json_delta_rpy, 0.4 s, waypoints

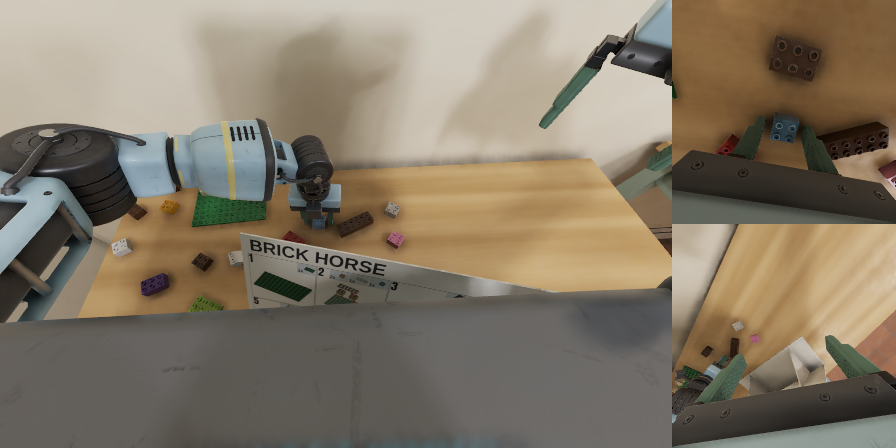R 400 -340 352, 0 0 -100, -65 -76 0, 110. L 498 26 21, 1 0 -100, -10 -100 0, 51. Base. Head -3 60. Camera 182 -3 549, 50 -3 -87, -5 -100 0

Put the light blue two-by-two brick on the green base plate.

{"right": {"position": {"x": 0.0, "y": 0.0, "z": -0.1}}, "left": {"position": {"x": -0.1, "y": -0.2, "z": 0.2}, "grip": 0.12}}
